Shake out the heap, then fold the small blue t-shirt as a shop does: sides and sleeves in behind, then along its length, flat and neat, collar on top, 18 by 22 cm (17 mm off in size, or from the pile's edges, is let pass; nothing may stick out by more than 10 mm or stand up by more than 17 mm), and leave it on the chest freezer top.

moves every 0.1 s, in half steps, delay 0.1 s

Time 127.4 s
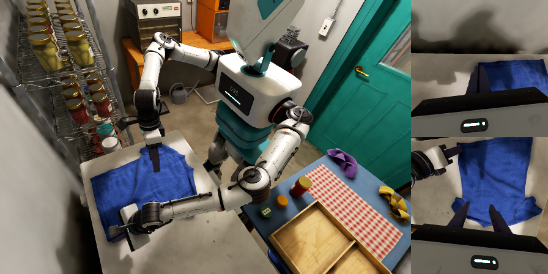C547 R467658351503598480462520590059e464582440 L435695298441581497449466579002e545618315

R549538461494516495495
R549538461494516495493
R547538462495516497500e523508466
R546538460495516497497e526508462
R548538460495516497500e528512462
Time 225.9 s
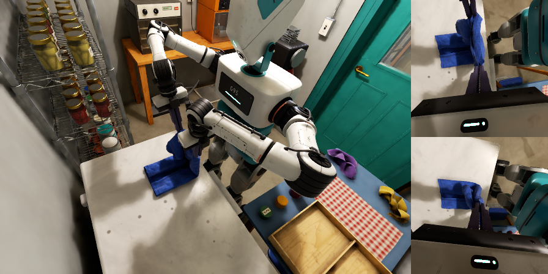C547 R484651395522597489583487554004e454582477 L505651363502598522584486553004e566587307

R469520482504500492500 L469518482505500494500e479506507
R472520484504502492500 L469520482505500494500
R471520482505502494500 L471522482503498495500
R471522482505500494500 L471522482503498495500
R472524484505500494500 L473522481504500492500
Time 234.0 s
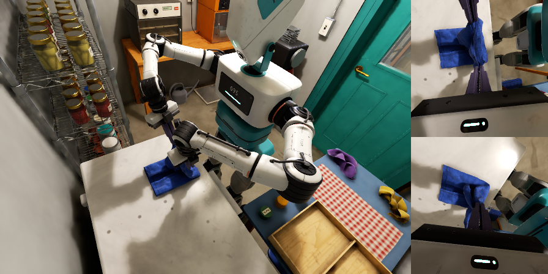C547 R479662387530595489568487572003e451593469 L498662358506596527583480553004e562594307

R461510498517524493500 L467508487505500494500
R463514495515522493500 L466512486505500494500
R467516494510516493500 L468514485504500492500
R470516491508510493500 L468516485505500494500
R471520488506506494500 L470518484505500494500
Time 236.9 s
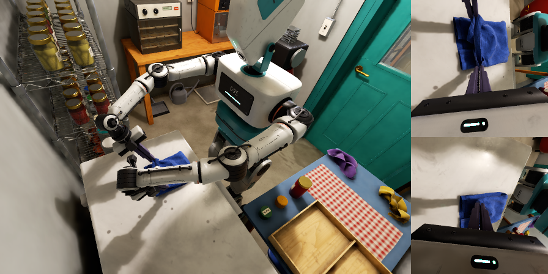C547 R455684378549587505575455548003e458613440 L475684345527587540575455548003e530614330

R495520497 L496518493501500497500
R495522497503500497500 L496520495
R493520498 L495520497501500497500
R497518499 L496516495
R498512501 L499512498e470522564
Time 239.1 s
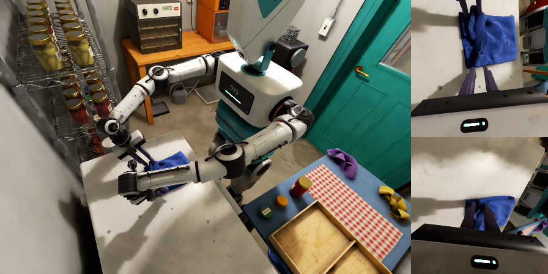C547 R453691377545589502577459549024e458615439 L473690343523590537577460549024e529614331

R492490496497500505500 L495490497497500505500
R489488493494500508500 L489488493495500510500
R484486488492500513500 L482486489492500513500
R477488488488500516500 L479488486490500516500
R477492486488500516500 L476492484491500518503e517474482
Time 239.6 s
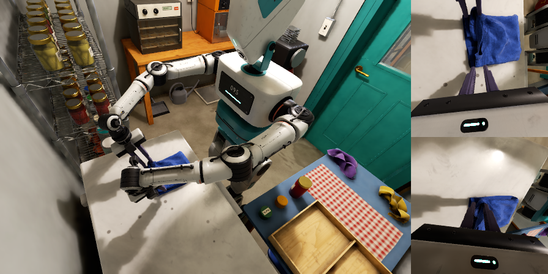C547 R450688375538592498580468551024e456611443 L470688341516593533580468551024e532609327

R479498488492500513500 L479496486492498515500
R484496490493500511503 L484496490493500511500
R489488499493500511500 L494488494493500511500
R493476504493500513504 L501478496493500511504
R496462508491500518500 L505464496490500516500
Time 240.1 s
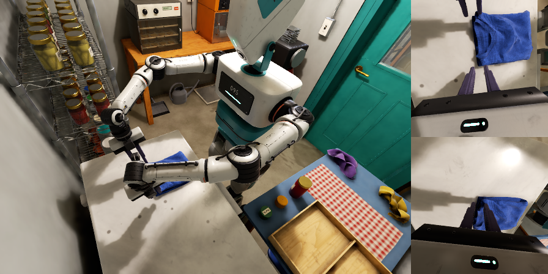C547 R445686372527596490583483553027e454607448 L466685338504597525583483553027e537604322

R501454510488500521500 L509456495488500521500
R507454517486500521500 L518456496486500523500e558442465
R514458519486500521500 L523460501486500521500
R523462526486500521500 L535464512486500521503
R530466535488500521500 L544466520488500521500
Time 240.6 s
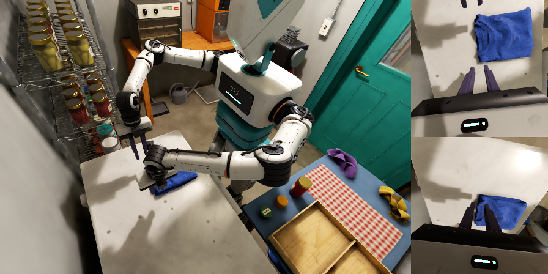C547 R446675376508597478584505554028e451596464 L469675337486598513584505554028e550591314

R535472539489500518500e505462563 L552472524489500518500
R537478538488500516500e508468558 L552478525490500516500
R531486532492500513500 L542484520492502513500
R522490524496498508500 L530490516494502508500
R512496513499498503500 L517498507499500503500
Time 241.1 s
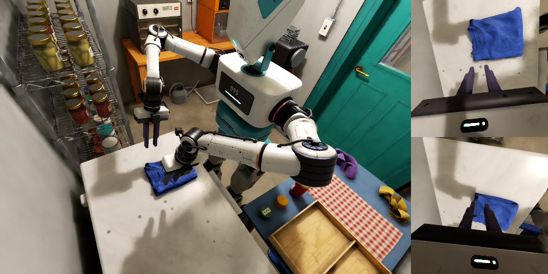C547 R454667385491594467582526551028e452587480 L481667343468595502581526552031e567581309

L505500503
hold
hold
R503500497499500503500 L495502504503500497496
R507502496497500503493 L490506507510500491490
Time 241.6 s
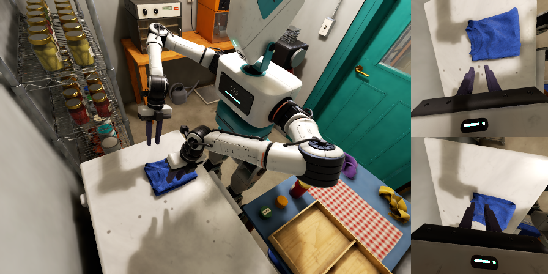C547 R456667387490594466581527552028e452587482 L483667344467594502581527552031e568580309

R512504492495500504500 L483510514517500486500
R513506489494500506487 L481512519520500483484
R515508489492498509500 L479512519521500481500
R517510488492498507487 L478514522521502481495e454528513
R520512485492500507500 L476520522522502483500e452530515
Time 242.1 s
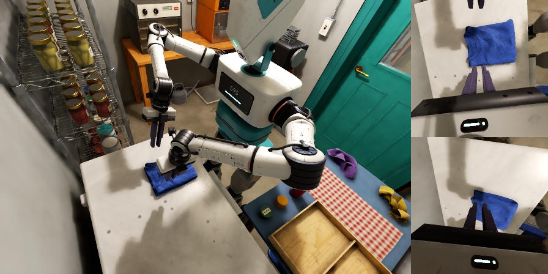C547 R459668385485591462579535551015e452587481 L479669348480597516583509555015e560586310

R520514485492500507497 L476522522522500483500
R524518482494498506500 L476526524520500483500
R526522481494498506495 L475532527518500484491
R525524479494498506500 L476536529517500486500
R525526479495500504500e499512463 L477538528512498490500
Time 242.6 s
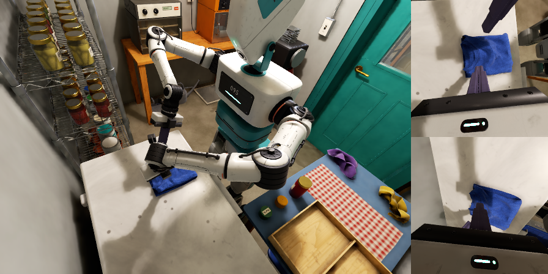C547 R465673380480587455576543549000e451589476 L472676354496594535583483553000e546596315

R527530479 L481540525507498496500
R526532477 L483542524
R522534478 L485546519500500500500
R515536481 L490548516e484520516
R507530489 L494540508
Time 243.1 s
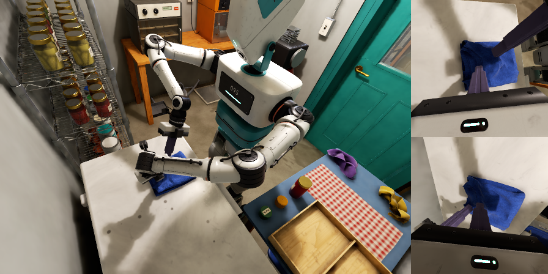C547 R472681374478586453575545548000e451594465 L467687361501591541582475552000e538606321

R503522495 L499528503
R502512499 L500514500
hold
hold
hold
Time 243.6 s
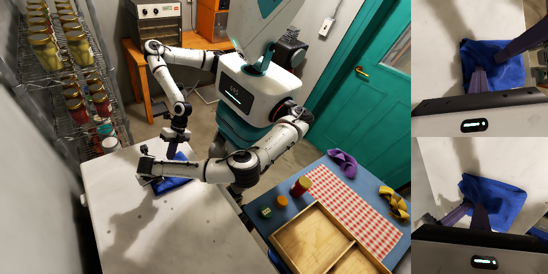C547 R473686373478586453575545548000e451598462 L467694362501591541582476552000e536609322

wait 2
R500504500
R500508500
R503514501
R505518503
R509518503
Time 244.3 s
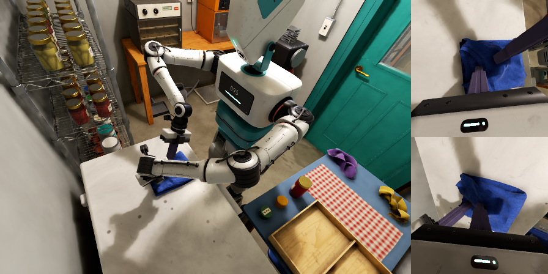C547 R474688373478586453575545548000e451599462 L467694362501591541582476552000e537609322

R512514505
R515510508e502502493
R518506509
R518502509 L500500500
R518502509
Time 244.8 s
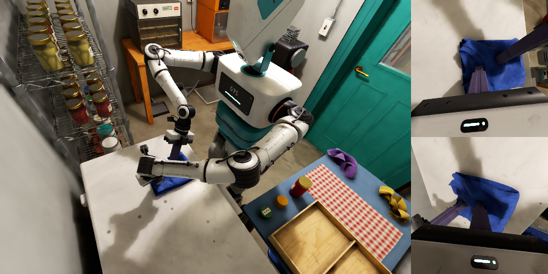C547 R477691375478586453575545548000e451601460 L467694362501591541582476552000e537609322

R518504509
R518502509
R518500509
R518502509
R518502509
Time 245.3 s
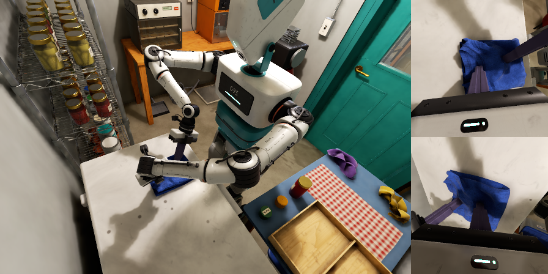C547 R482692378478586453575545548000e451602460 L467694362501591541582476552000e537609322

R518500509
R518500509
R518502509
R518502509
R519502509
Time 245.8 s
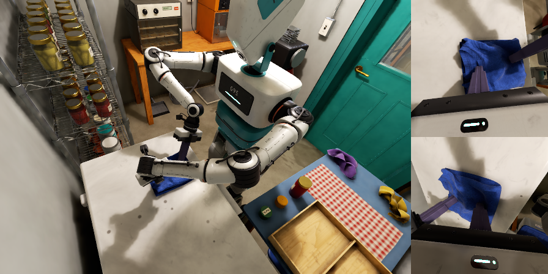C547 R487692380478586453575545548000e451604458 L467694362501591541582476552000e537609322

R518500509
R518500509e503496489
R518502509
R518500509
R518498509
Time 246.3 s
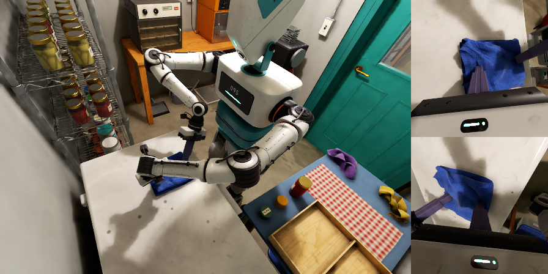C547 R492692383478586453575545548000e451604456 L467694362501591541582476552000e537609322

R515496508
R511496507
R508496506
R505496503
hold
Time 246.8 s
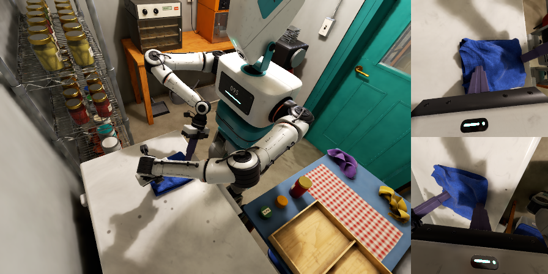C547 R495691385478586453575545548000e452605455 L467694362501591541582476552000e537609322

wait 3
R500498500
R501486502 L500496500
R502472506 L499490498
R496456508 L500478494
R488446510503500497510 L501466491500500500510
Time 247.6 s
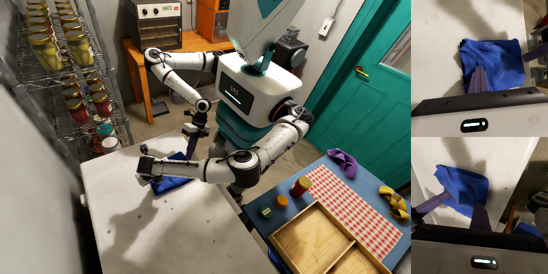C547 R495688385478586453575545548000e452603455 L466693362501591541582476552000e537609322

R477444514506500492500e499446555 L505458488500500500508
R467450517507500489519e497452570 L506454486500500500513
R461454517508500487500e500462573 L510454484
R458456513510500484531 L516454484500500500522
R457458511510500484500 L524454482496500501500
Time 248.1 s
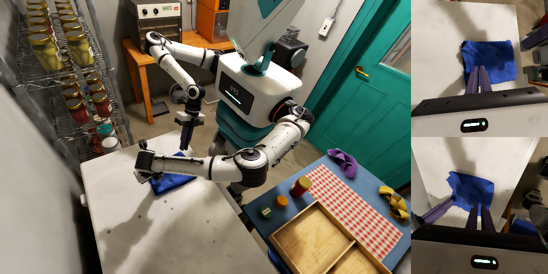C547 R488674389485589458578537550019e451591471 L468682359500591541582476552011e540603319

R457458509510500484514 L531456480492502502521e537460478
R456462508510500484500 L538458475489502504500e543452478
R456466506508500485514 L544462473487502506524e549454476
R455472504508500487500 L548466474485500507500
R456474501508500487514 L551470475483500507527
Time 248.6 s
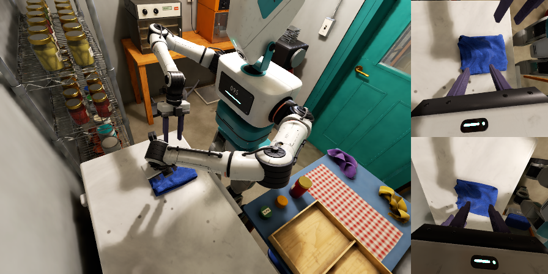C547 R476663391499594466583520552059e452588484 L477670353497594533583484553070e551592313

R458480499507498487500 L553472475483502507500
R460484498507500487507 L553474475483502505517
R468488498505500490500 L542480480485502505500
R479492498505500494500 L531488486489502504500e532478496
R487498500501500497500 L517496493
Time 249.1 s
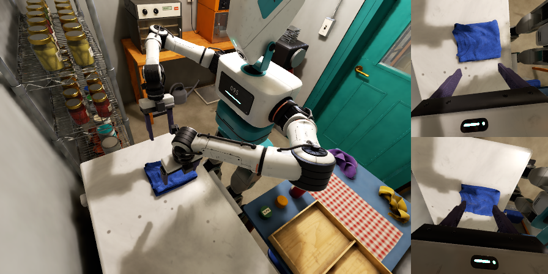C547 R465657391511595472584507554080e451590485 L491663346490598518584498554110e566583308

hold
hold
hold
R497506490503500497490 L497502505497500505486
R494512481506500492471 L495506510493500513460
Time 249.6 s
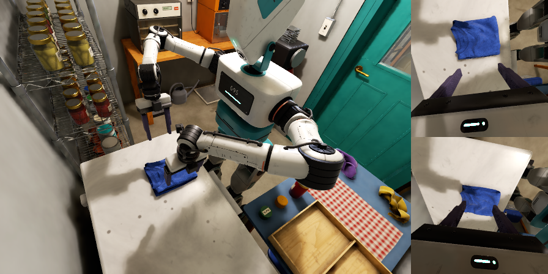C547 R464657391512595472584505554080e451590484 L493662345490598516584500554110e568581308

R492522469509500489500 L490510514489500518500
R492528461512500486460 L488514521486500523460
R492532461512500484465 L486518523486500523460
R492534461510500484471 L485520526488500523460
R494536462510500486500 L484522528488500521478e481484514
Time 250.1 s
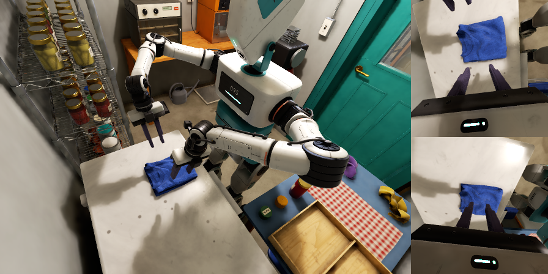C547 R462663382523595481584490554033e450594470 L490665350473596506583520553047e570579308

R497538463508500487491 L484524528490500520482e474486517
R497540465507500489500 L482526531491500518500
R500542466506502492493 L483528533492500515491
R503546470506502494500 L481532533493500513500
R506548473505500494500 L482534535494500508500
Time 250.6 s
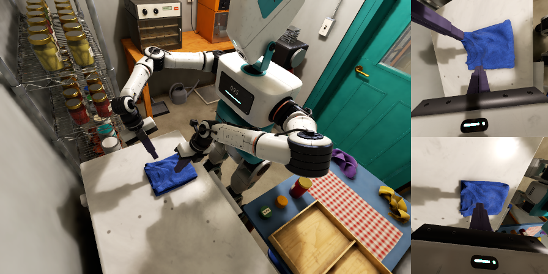C547 R461674373535593489582476552000e452602453 L485672358457590496577539550000e561578312

R511546475 L480534538497500505500
R513546481 L480534536
R510548486 L482536531
R508550491 L487536525
R505542494 L492528515e478516511
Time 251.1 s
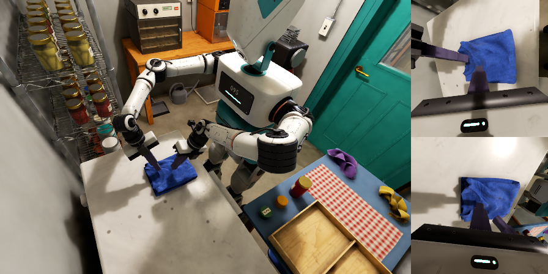C547 R464687367537592491581472552000e455611445 L480682367453588494576544549000e548584318

R501530497e504510492 L497518505e489508506
R500516500 L500508500
hold
hold
hold
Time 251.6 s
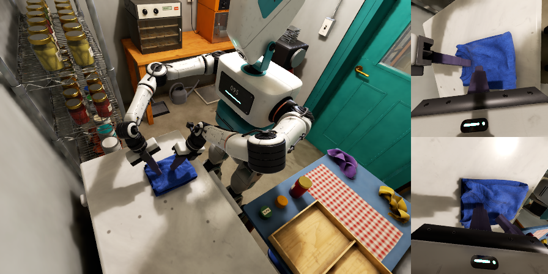C547 R465694366537592491581473552000e456614443 L479686369453588494576544549000e545587319

hold
L500504500
L500508500
L501514502
L503518503
L505520503
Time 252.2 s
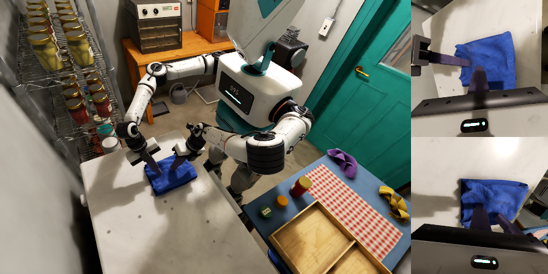C547 R465694366537593491581473552000e456613443 L479688369453588494576544549000e544588319

L506518505
L508516506
L511514507
L513510508
L515506508
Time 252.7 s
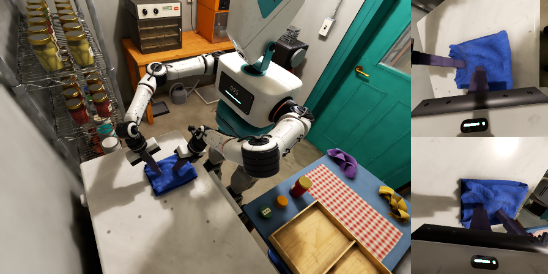C547 R465694366537593491581473552000e456613443 L481693371453588494576544549000e542592319

L518504509
L518502509
L517500507
L519500507
L519500507
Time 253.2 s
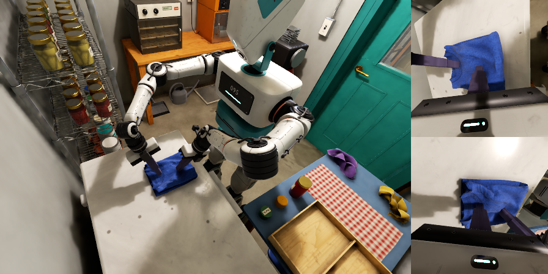C547 R465694366537592491581473552000e456613443 L485693373453588494575544549000e542593319

L518500505e501496502
L518500505
L519500507
L519500507
L518500505
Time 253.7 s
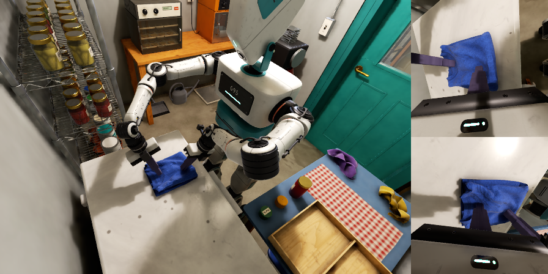C547 R465694366537592491581473552000e456614443 L491693375453588494576544549000e543593319

L518500505
L520500504
L520500504
L518500503
L518496503
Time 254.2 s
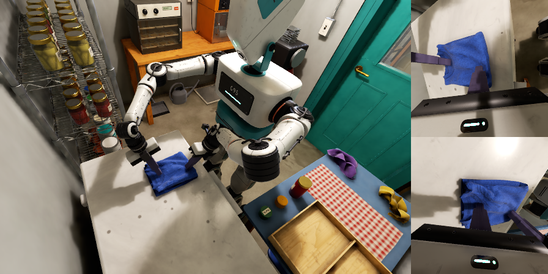C547 R465694366537593491581473552000e456614443 L496693376452588494575544549000e543594318

L518494503
L514494504
L507494502
L503496501
hold
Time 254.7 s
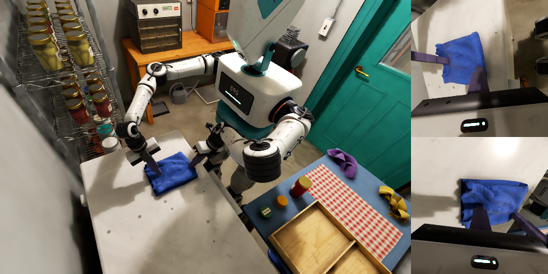C547 R465694366537592491581473552000e456614443 L500692377453588494575544549000e544594318

hold
hold
R500496500 L502488499
R498490501 L504472499
R496480501 L505456496e520456498
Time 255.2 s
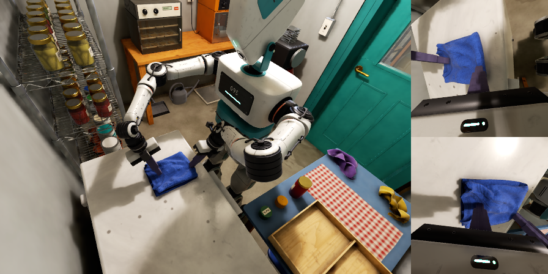C547 R465693366537593491581473552000e456613443 L500690377453588494576544549000e544593318

R495472504500500500510 L505446490501500497510
R494466506500500500507 L500446479504500492509
R494464506500500500510 L494452468505500490518
R492462507 L488458462508500487500
R490460509500500500519 L487464460510500484522
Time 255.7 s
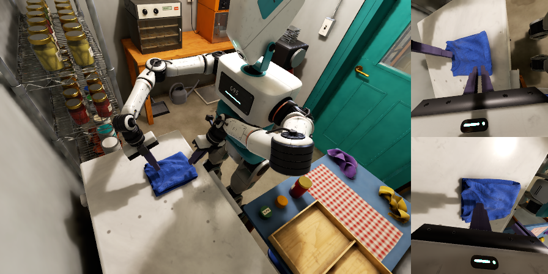C547 R463685367537593491581473552006e455610445 L500677372458591497578538550013e555580315

R490458516498500501500 L482466457510500484500
R492458521497500503530 L482470455510500484516
R495458529494500508500 L482474455510500484500
R498458534492500513518 L479476454509500482516
R500460540488500516500e488456575 L479482454509500482500
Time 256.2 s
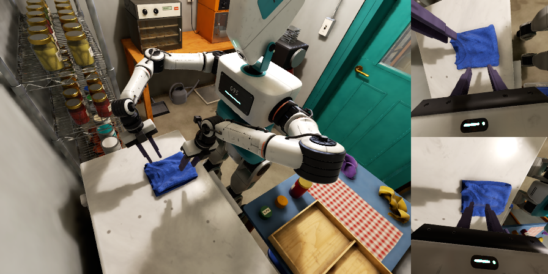C547 R461673373532594487582479553044e452603454 L495668359472596506582521553058e568578310

R501464544487500519519 L480486456507500483517
R502466547487500519500 L478490457508500485500
R504468545487500519509 L477492459508500485509
R503474537488500516500 L481496466507500487500e481504506
R502482527493498511500 L486498477503500491500e485502505
